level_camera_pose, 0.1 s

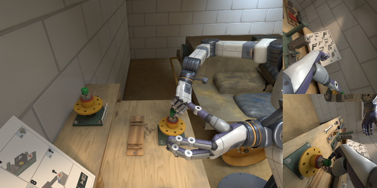R 127 507 601, -55 84 -4, 11 2 -99, 12, tips 15 28 124, 15 66 125, 7 45 63, -10 43 56, -22 42 51. L 87 288 301, -84 -15 51, 53 -15 83, 96, tips 15 12 123, 21 -106 124, 4 -106 125, -13 -107 122, -28 -104 102. Base. Camera 658, -2 56 83, 100 4 0
R532627400445584496511502401012t500500500i500500500m500500500r500500500l500500500 L522572325416485551553485583096t500500500i500500500m500500500r500500500l500500500 B500500500

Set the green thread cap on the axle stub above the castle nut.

R532627400445584496511502401000t501506499i501493499l501499501
